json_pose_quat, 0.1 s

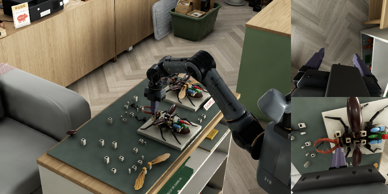R 150 -750 958, 1 1 -100, -41 91 1, 0. L 462 -37 707, 0 0 -100, 0 -100 0, 94. Base. Camera 1135 634 2110, -47 -70 -54, -84 55 2
{"right": {"position": [0.150, -0.750, 0.958], "rotation": [0.004, -0.209, 0.978, 0.004], "gripper": 0.000}, "left": {"position": [0.462, -0.037, 0.707], "rotation": [0.000, -1.000, 0.000, 0.000], "gripper": 0.094}, "base": [0.000, 0.000, 0.000]}

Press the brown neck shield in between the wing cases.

{"right": {"position": [0.150, -0.750, 0.959]}}
